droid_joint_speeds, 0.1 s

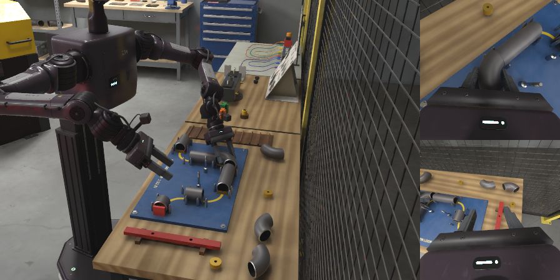R joints 80 90 -78 113 -42 6 -94, 556 -333 238, 66 38 -64, 50 -87 0, 63. L joints 62 53 -84 109 -38 -31 -86, 542 117 44, 54 -30 -79, -49 -87 0, 52. Torso joints 744. Base. Camera 1081 -1144 818, -39 80 -45, 89 45 2

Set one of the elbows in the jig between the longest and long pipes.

[0.00, 0.00, 0.00, 0.00, 0.00, 0.00, 0.00, 0.43, -0.07, -0.05, -0.05, -0.06, 0.13, -0.03, -0.08, 0.62, 0.000, 0.000, 0.000, 0.00]
